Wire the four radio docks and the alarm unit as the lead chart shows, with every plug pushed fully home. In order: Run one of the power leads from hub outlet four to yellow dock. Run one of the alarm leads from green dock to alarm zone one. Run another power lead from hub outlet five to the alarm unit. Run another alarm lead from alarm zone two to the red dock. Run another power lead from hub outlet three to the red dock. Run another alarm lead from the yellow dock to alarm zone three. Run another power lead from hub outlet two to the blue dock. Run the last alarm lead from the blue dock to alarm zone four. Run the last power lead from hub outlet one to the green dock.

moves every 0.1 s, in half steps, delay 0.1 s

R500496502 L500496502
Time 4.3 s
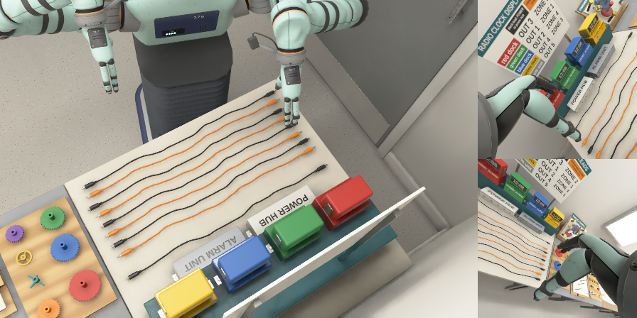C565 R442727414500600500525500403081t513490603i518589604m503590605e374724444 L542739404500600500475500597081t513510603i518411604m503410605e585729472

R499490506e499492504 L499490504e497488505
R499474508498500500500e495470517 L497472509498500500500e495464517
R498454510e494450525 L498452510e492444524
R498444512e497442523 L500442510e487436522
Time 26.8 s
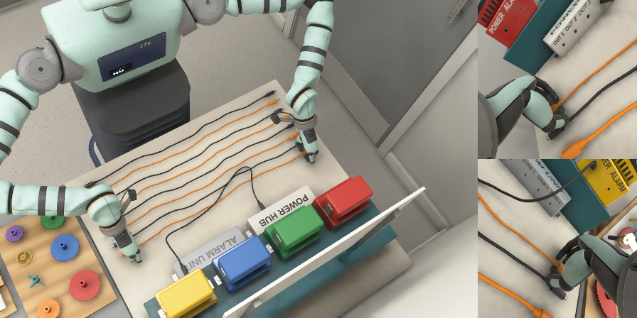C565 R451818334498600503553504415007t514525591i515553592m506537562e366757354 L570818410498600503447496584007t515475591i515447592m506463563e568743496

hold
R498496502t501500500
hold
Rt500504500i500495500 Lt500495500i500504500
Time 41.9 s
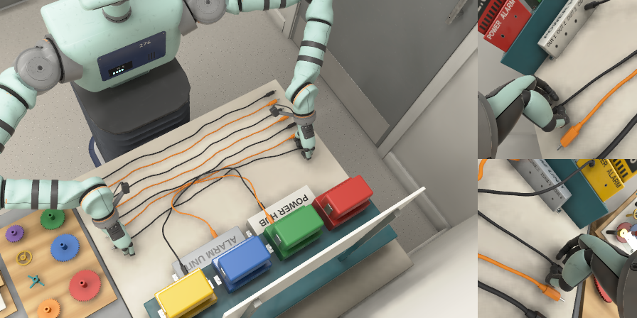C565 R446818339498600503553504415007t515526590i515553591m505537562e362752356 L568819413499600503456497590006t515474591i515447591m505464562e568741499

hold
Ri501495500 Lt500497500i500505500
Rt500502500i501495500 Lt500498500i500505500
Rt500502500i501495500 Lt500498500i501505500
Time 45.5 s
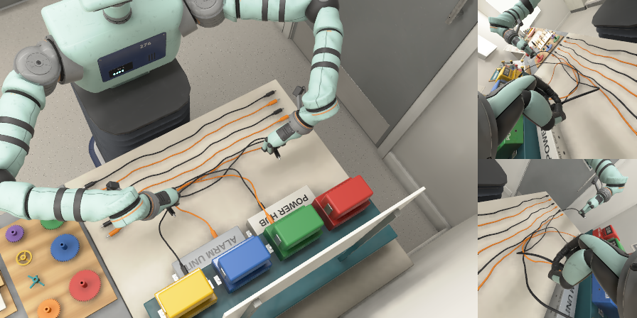C565 R475784354500600500585500553000t514532590i516544592m505538553e384746349 L542784397500600499584500553000t513467590i516456592m505463553e568737480

L477498483502494502500
L456500462506488501500
L441500446508486501500e490494435
L432502438509482503500e487498427
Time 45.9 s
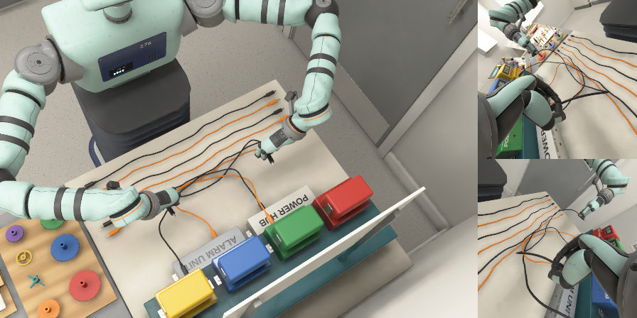C565 R475784354500600500585500553000t514532590i516544592m505538553e384746350 L534785390499600504581499559000t513467590i516456592m505463553e567737471

L429506434507480503500e482502422
L435520437506482501500
L458544450504488501500
L481572467500494502500
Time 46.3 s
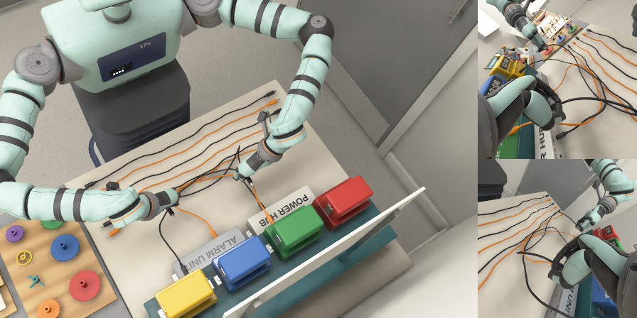C565 R474784354500600500585500553000t514532590i516544592m505538553e384746349 L521790377497599510573496568000t513467590i516456592m505463553e563739456

L499582478498496500500
L508580487
L510570488
L510556486e491534481
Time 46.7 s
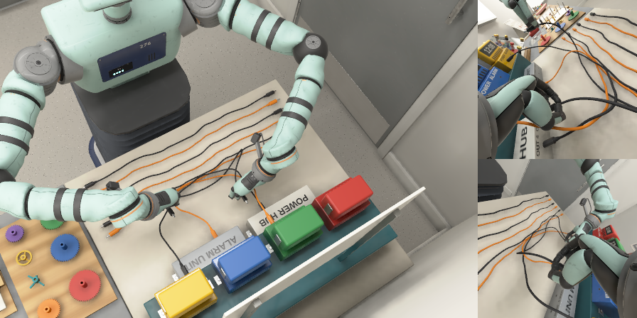C565 R475784354500600500585500553000t514532590i516544592m505538553e384746349 L522809372496599510572496569000t513467590i516456592m505463553e561750452

L510538484
L512524484
L510510486
L508500489
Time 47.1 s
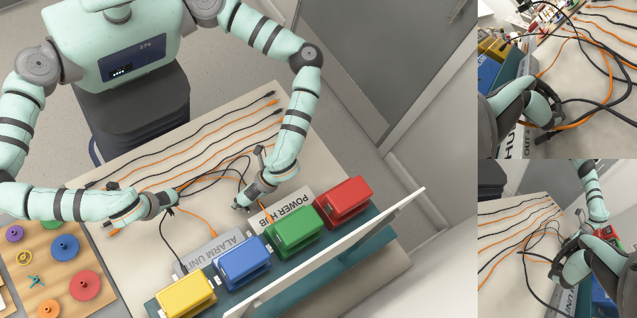C565 R475784354500600500585500553000t514532590i516544592m505538553e384746349 L524814368496599509572496570000t513467590i516456592m505463553e559754448

L507496491
L505496493
L503496495
L503496495
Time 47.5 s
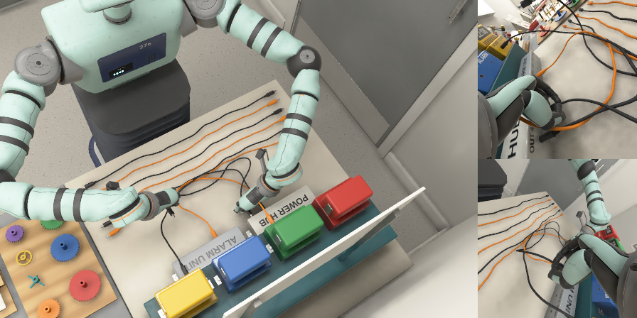C565 R475784354500600500585500553000t514532590i516544592m505538553e384746349 L526814366496600509572496570000t513467590i516456592m505463553e559754447

L501496496
L501496496
hold
L502496498
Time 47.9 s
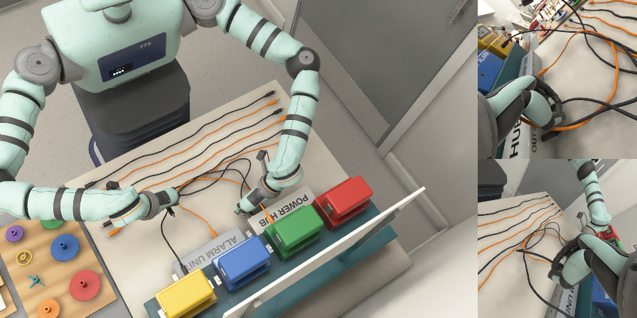C565 R475784354500600500585500553000t514532590i516544592m505538553e384746349 L526814365496600509572496570000t513467590i516456592m505463553e558755446

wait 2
L503494495497500496500
L505492493493500493500
L509490491491500491500
L510490488493500493500
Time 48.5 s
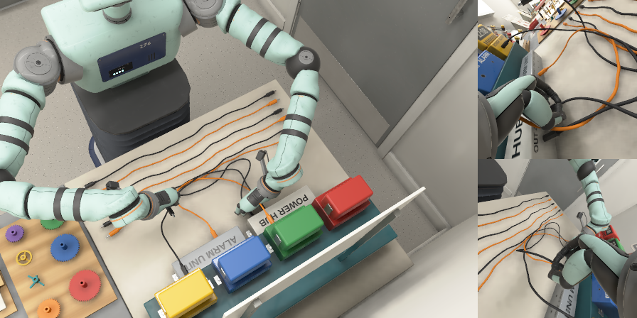C565 R474784354500600500585500553000t514532590i516544592m505538553e385747349 L527814365499600506572496570000t514468590i516456592m505463553e558754447

L512492486495500495500
L510496484495500495500
L508494489t504479485i505521482
hold
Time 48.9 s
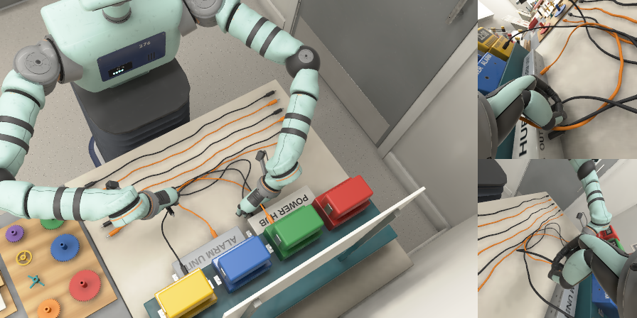C565 R474784354500600500585500553000t514532590i516544592m505538553e385747349 L527814363503600502572496569000t515468590i516456592m505463553e558754446

L505494495
L502494500
hold
hold
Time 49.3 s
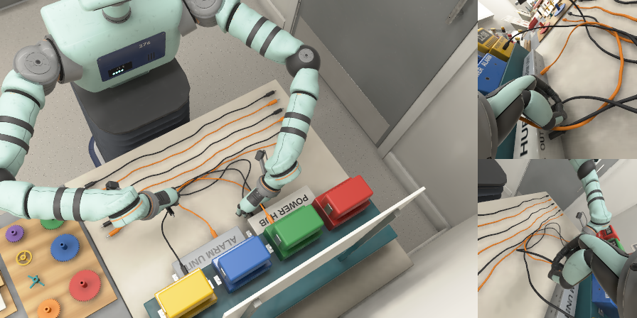C565 R475784354500600500585500553000t514532590i516544592m505538553e385747349 L527814363504600502572496570000t515468590i516456593m505463553e559754447

L502494500
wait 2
L500496500t503480487i504519484
L498496500t501489494i502509492m500500504
Lt500501499i499496497m500502506
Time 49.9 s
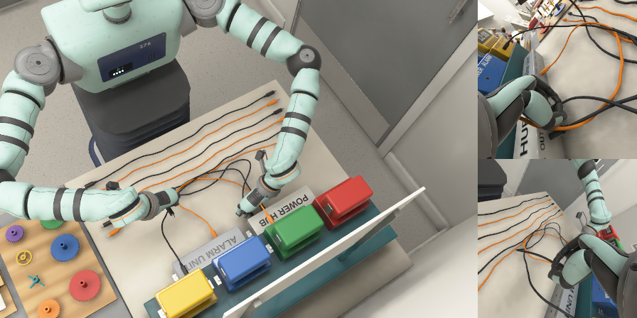C565 R475784354500600500585500553000t514532590i516544592m505538553e385747349 L527814363504600502572496570000t515468590i516456593m505463553e559754447

Lt500506501i499491499m500501507
L498494502t500507501i499491499m500500506
R503496504 L497492505t500507501m500499503
R525498514500502502500 L492468513500498500500t500502500i500498500
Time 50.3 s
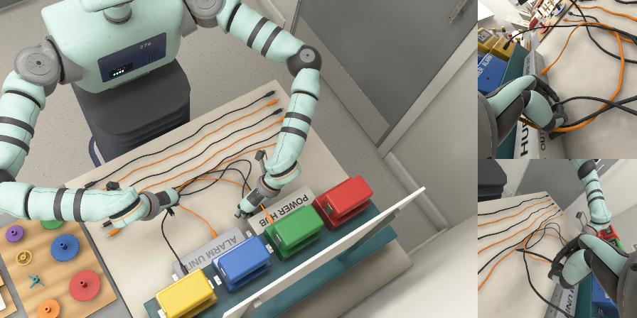C565 R475784354500600500585500553000t514532590i516544592m505538553e385746349 L527813363504600502572496570007t514475591i515446591m505464562e559753447

R550498524503504504500 L486440525500494500500m500500501
R574498535505508505500 L474422542500488500500e515438532
R585502541505510507500 L467418562500480502500
R589510541505510507500 L488436579500468502500
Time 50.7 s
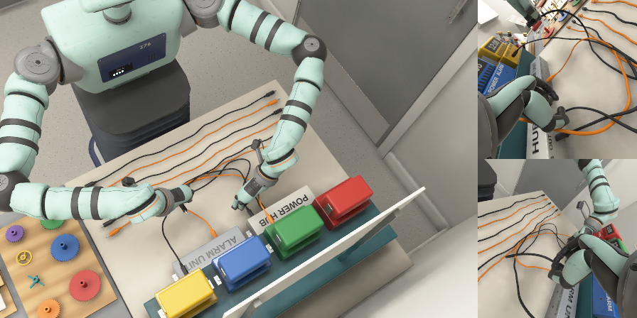C565 R487785359496600503587502550000t514532590i516544592m505538553e400746349 L523800370504600502566496575007t514475590i515446591m505464562e563740455

R584522535505508505500 L520462588502458502500
R564548518503506504500 L544482588502452502500
R538574500 L558496586502450502500
R519584491 L562504583502450502500
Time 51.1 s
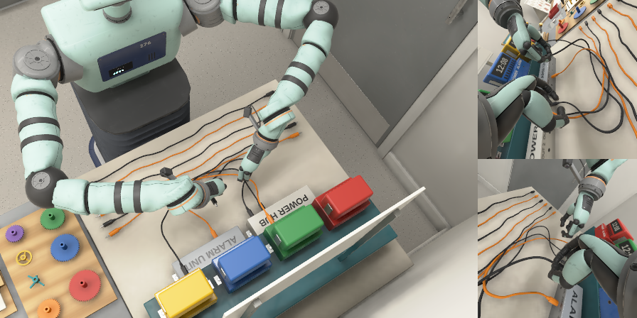C565 R503793364491599507589505546000t514532590i516544592m505538553e415752352 L529794388502600502539497592007t514475590i515446591m505464563e567732477

R510580486e516546510 L562506583502450500500
R508570485 L562506583502448500500
R508556485 L564506583502448502500
R507540483 L566506583502450500500
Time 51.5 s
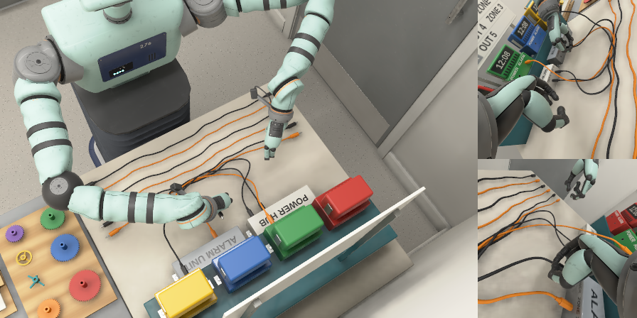C565 R506810361492599507589504545000t515532590i516544592m505538553e419761355 L544795406500600503501497600007t514475590i515446591m505464563e566729498

R509524482 L563510579502450500500
R507510483 L559518566500454500500
R506500487 L552526549500460500500
R504498489 L546530535502466500500
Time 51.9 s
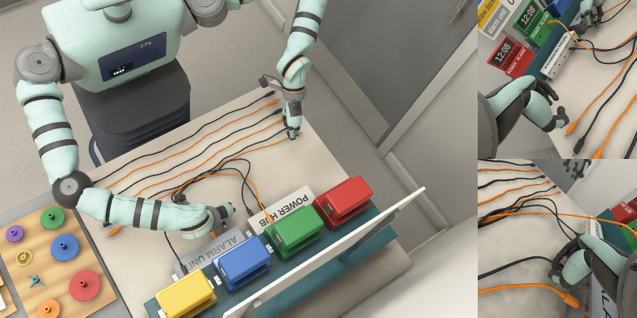C565 R509815357492599507589504545000t515532590i516544592m505538553e422763357 L558799421498600502466497594007t514475590i515446591m505464563e562728512

R503498491 L539528528502472500500
R503496493 L528522522502478498500
R501496496 L519514515500484498500
R499496494 L507506509500492500500
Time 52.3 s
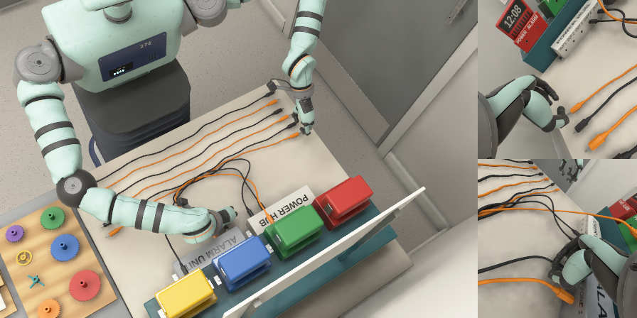C565 R510815355492599507589504545000t515532590i516544592m505538553e424763357 L566805427498600503448496586007t514475590i515446591m505464563e561728513

R499494494
R499494496
hold
hold
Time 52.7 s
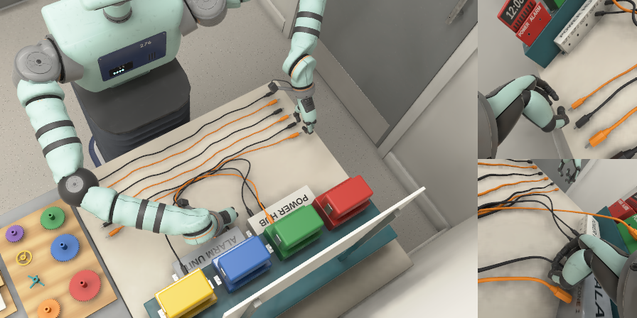C565 R510815355492599507589504545000t515532590i516544592m505538553e424763358 L567806428498600503447496584007t514475590i515446591m505464563e561729513

hold
hold
L498498498
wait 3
R501492496495502497500
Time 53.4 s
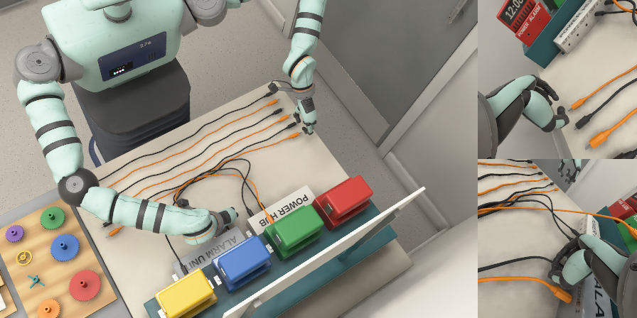C565 R510815355492599507589504545000t515532590i516544592m505538553e424763358 L567806427498600503447496585007t514475590i515446591m505464563e562729513

R503488491491502495500
R502486488491500495500
R504488485491500495500
R508492485493500495500
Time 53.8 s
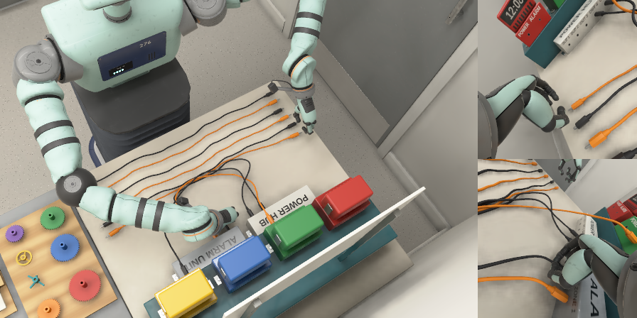C565 R511814354495600500589504545000t516532590i516544593m505538553e423762357 L566806428498600503447496585007t514475590i515446591m505464563e562729513

R507494483493500497500
hold
hold
R499494494
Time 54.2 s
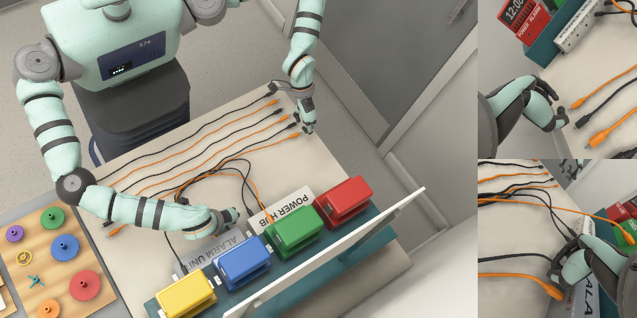C565 R512814353496600498589505545000t517532590i516544593m505538553e424762357 L566806428498600503447496585007t514475590i515446591m505464563e562729512

R496494499
hold
hold
hold
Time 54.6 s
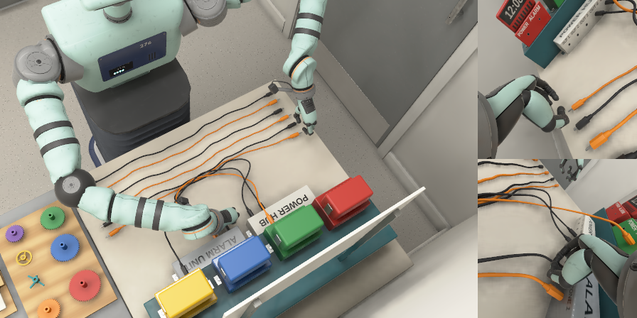C565 R511814353496600498589504545000t516532590i516544593m505538553e422762356 L567806427498600503447496585007t514475590i515446591m505464563e562729513

hold
hold
R498496500t502522484
Rt501516489i504485487m500499502
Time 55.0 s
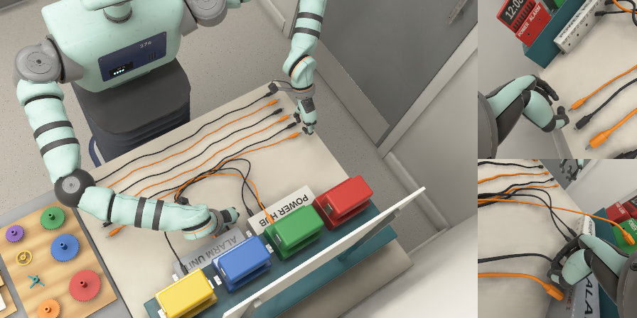C565 R511814353496600498589504545000t516532590i516544593m505538553e422762356 L567806427498600503447496585007t514475590i515446591m505464563e562729513

R498496500t500504496i501498495m500500505
Rt499495500i499508498m500499508 L498496500
Rt499493500i499509499
R497492505t499493501i499509500
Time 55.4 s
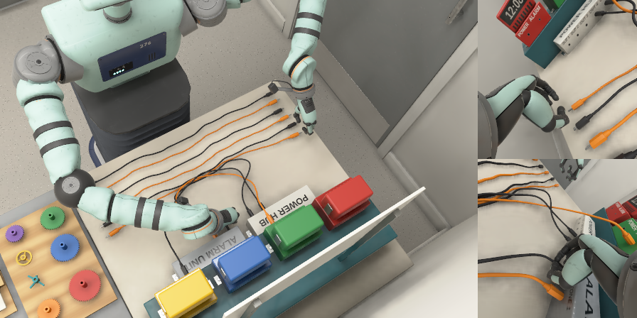C565 R511814353496600497589504545004t515527590i515552591m505537560e422762356 L567806427498600503447496585007t514475590i515446591m505464563e562729513

R492470513500502500500t499496501i499504501m500500502
R485442521500506500500t500499501i500500501
R472424539500512500500t500501500m500500501e464448479
R457422551502520500500i500499500e450438476
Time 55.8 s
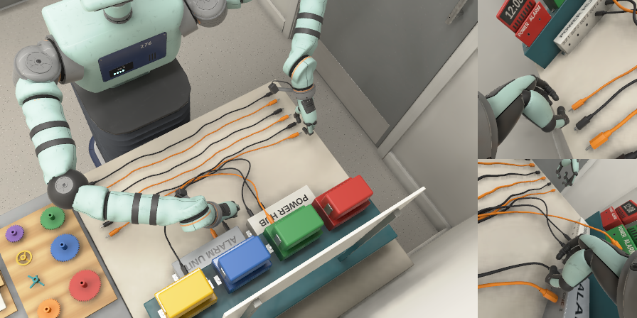C565 R509803358496600497591505540008t515525591i515553592m505537562e417755353 L567806427498600503447496585007t514475590i515446591m505464563e561729513

R438434544502530500500
R421454525502538500500
R411476500502544500500
R406496482502548502500
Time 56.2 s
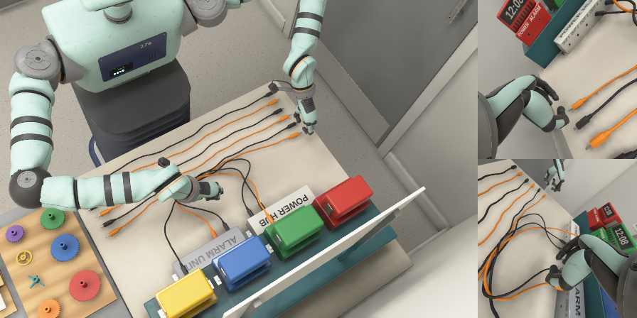C565 R491794363497600498600503509007t515526590i515553592m505537562e399743349 L567806427498600503447496585007t514475590i515446591m505464563e561729513

R403504477502548502500
R403504475502548500500
R405504474502550502500
R405504474500550502500
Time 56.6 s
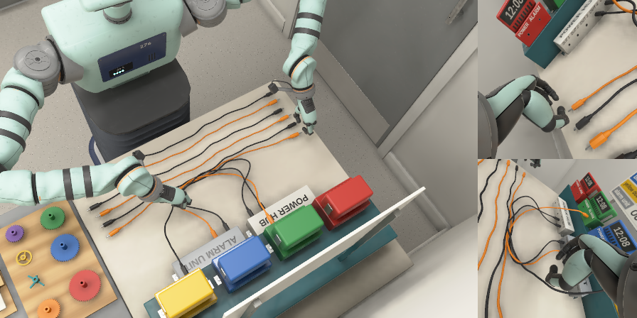C565 R470795358497600501596503472007t515526590i515553592m505537562e379738351 L567806427498600503447496585007t514475590i515446591m505464563e561729513

R403504475500550502500
R405506474500548502500
R409508474500548502500
R413512473500548502500
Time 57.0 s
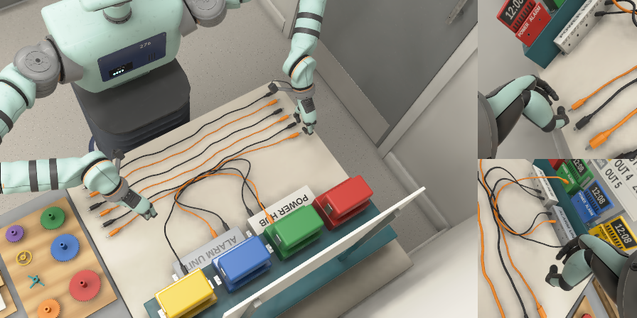C565 R453796353497600502583503444007t515526590i515553592m505537562e362736357 L567806427498600503447496585007t514475590i515446591m505464563e562729513

R425522471500544502500
R439530471500538500500
R451530473500532500500
R462526478500526502500
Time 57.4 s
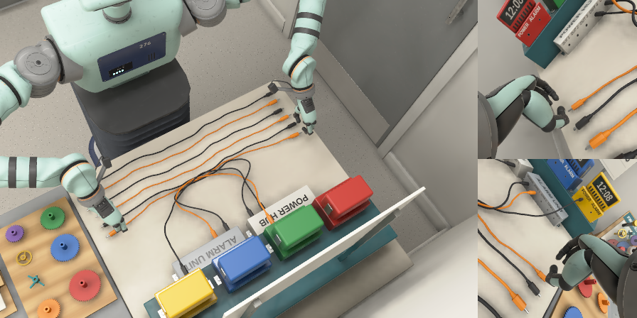C565 R439802347498600503563503422007t515526590i515553592m505537562e353736361 L567806427498600503447496585007t514475590i515446591m505464563e562729513

R471520482498520502500
R480512489498514500500
R487504496500508500500
R494500499
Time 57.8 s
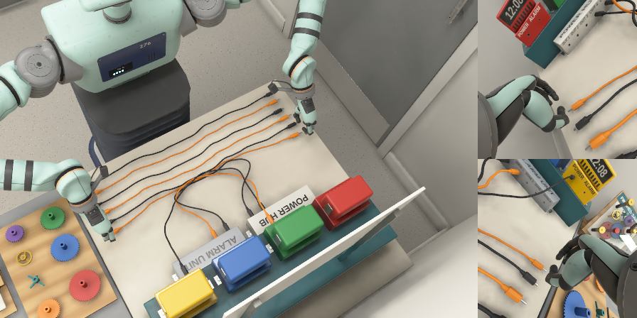C565 R434806344498600503554504416007t515526590i515553592m505537562e351737362 L567806427498600503447496585007t514475590i515446591m505464563e562729513

hold
hold
hold
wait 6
R516512512500492500500 L482512491500508500500
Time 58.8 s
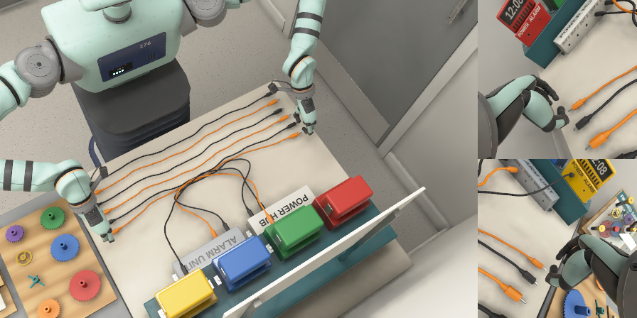C565 R435806344498600503554504416007t515526590i515553592m505537562e351737362 L566806427498600503447496585007t514475590i515446591m505464563e562729513

R531528519500484500500 L467530481500516500500
R533536517500484500500 L469540481500514500500
R525538514500488500500 L475540486500510500500e515516467
R514532510 L485534492500506498500
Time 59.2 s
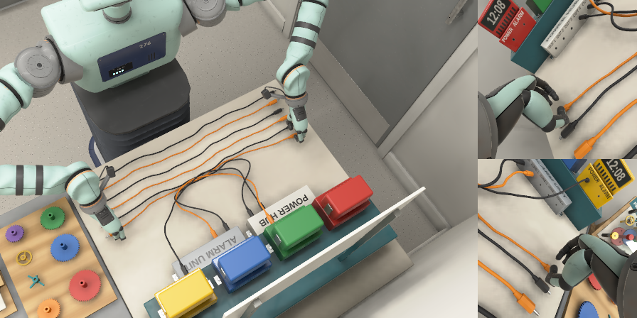C565 R441814347497600503562504422007t515526590i515553592m505537562e357743358 L561815423498600504455496589007t514475590i515446591m505464563e565733506

R503526506 L494526499
R500514500e510508496 L498514502
R503506495e509498494 L498502502
R505500493e512504496
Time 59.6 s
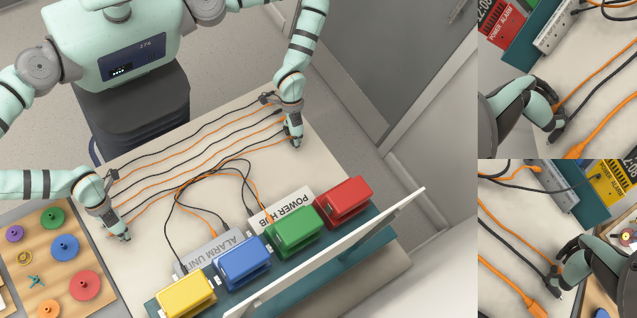C565 R442818347497600503563504422007t515526590i515553592m505537562e359745357 L560819423499600504456496590007t514475590i515446591m505464563e566734504

R505502493e508508497
Re504500497
hold
hold
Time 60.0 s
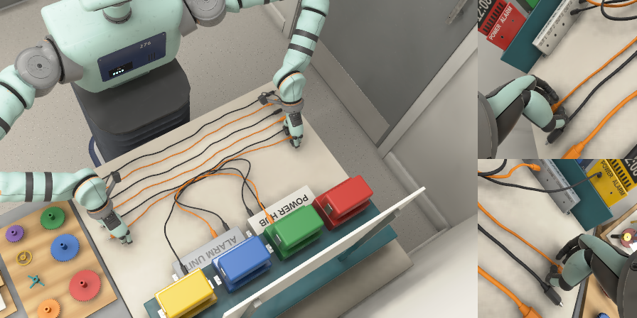C565 R443819346497600503562504422007t515526590i515553592m505537562e360746357 L560819423499600504456496590007t515475590i515446591m505464563e566734504

hold
hold
hold
Rt500503500i501495500 Lt500496500i500504500
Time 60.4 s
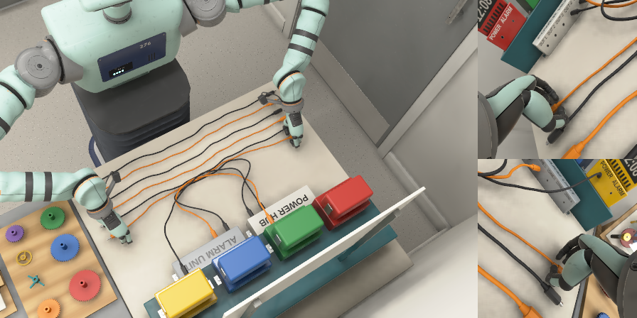C565 R443819346497600503562504422006t515526590i515553592m505537562e360746357 L560819423499600504456496590007t515474590i515446591m505464563e566734504

hold
Rt500503500i501495500 Li500505500
Rt500503500i500495500 Lt500497500i500505500
Ri500495500 Li501505500
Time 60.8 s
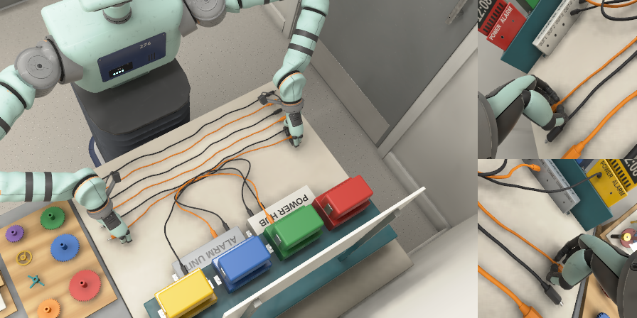C565 R443819346497600503562504422000t515530590i516547592m505537562e360746357 L560819423499600504456496590000t515470591i515452592m505464563e566734504

Rt500503500i501495499 Lt500498500i501505500
Rt500502499i501497498 Lt500499500i500500501
Rt501510494i502490493m500500498 Lt501494496i501506496m500500499
Rt503519487i504482486m500500497 Lt502486491i503513490m500500497
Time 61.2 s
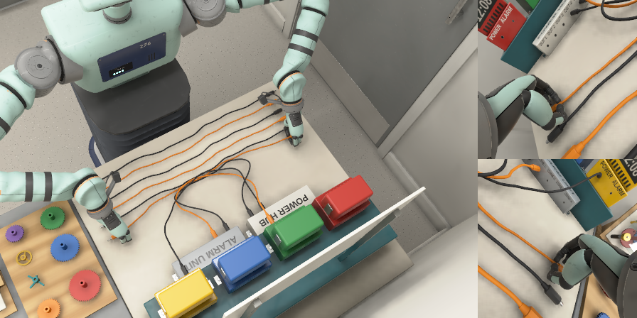C565 R443819346497600503562504422000t515531590i516544591m505537561e360746357 L560819423499600504456496590000t515469590i516455591m506464562e566734504

Rt503521486i504480484 Lt503479485i505520484
R507486505500496500500i504481485m500500497 L495486497498504500500t503480487m500500497
R522464513500490500500 L486460488498512500500m500500497
R535444519500480498500t504521486i505480483m500500497 L481440483500522500500
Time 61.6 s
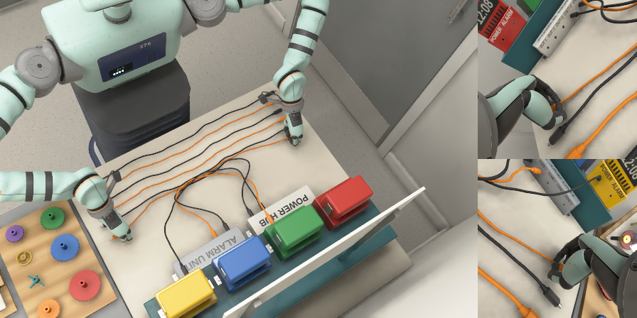C565 R446814348497600503567504426000t515532590i516544592m505537557e361744356 L558813421499600503462497592000t515467589i516456591m506463558e565733505

R544432521500468498500 L484432478500534500500m500500497
R546430519500456498500 L488432478500544502500i505519485
R541436516500452498500m500500498 L493438481498548502500
R538442512500452498500 L493442481498550500500t503480486m500500498
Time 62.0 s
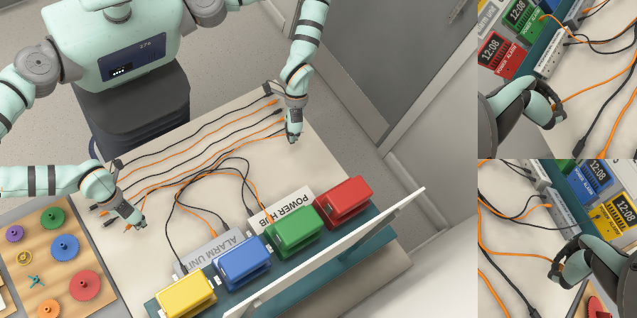C565 R455801351498600502585503447000t515532590i516544592m505537555e364738355 L556801417499600503489497599000t515467590i516456591m506463556e564729507

R536444513500452498500 L495442481498550500500
R536444513500450498500m500501498 L495444483498548500500
R539446514500450498500 L493448481498548500500i505520484m500499498
R539454514500450498500 L491456481498550500500
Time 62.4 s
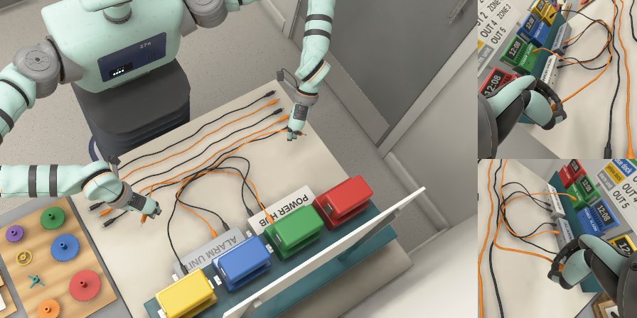C565 R465788354498600500599502486000t515532590i516544592m506538553e369734354 L555788412501600502531498595000t515467590i516456592m506463553e564727504

R541464514500450498500 L491466481498550502500
R541476516500452498500 L491476479498548502500
R541486516500452498500 L491484479498548500500e511504452
R541492516500454498500 L489492480498544500500
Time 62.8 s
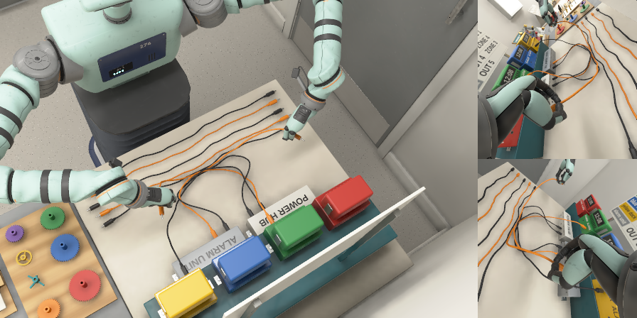C565 R475784356499600500597501523000t515532590i516544592m506538553e378736351 L553784407500600500563500578000t515467590i516456592m506462553e566728496

R537496516500458498500 L489494481500540500500
R530498513500466498500 L490496485500534500500
R526498510500472498500 L492496487498530500500
R520496511500476498500 L493498491500524500500
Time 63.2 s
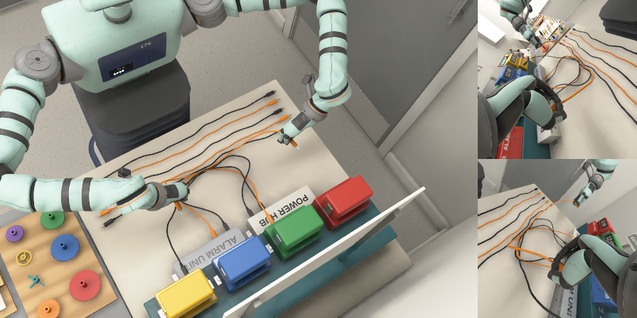C565 R481784359500600500589500545000t515532590i516544592m506538553e389740349 L552784404500600500579500561000t515467590i516456592m506462553e567730488

R513496508500482500500 L495498495500516498500
R509498505500488500500 L495496497500510498500
L496496499500506500500
hold
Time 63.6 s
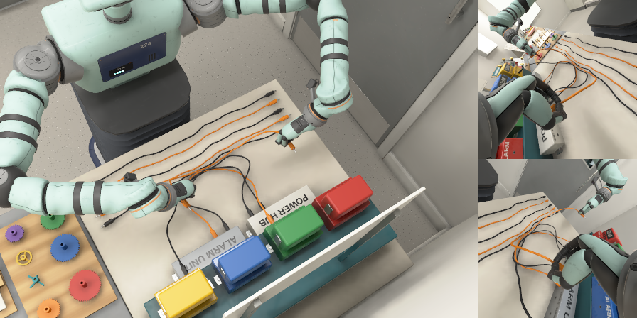C565 R484784360500600500584500554000t515532590i516544592m506538553e393741349 L551784403500600500585500553000t515467590i516456592m506462553e567731485

hold
hold
hold
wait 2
R505500493510504496500 L512500476505492503500
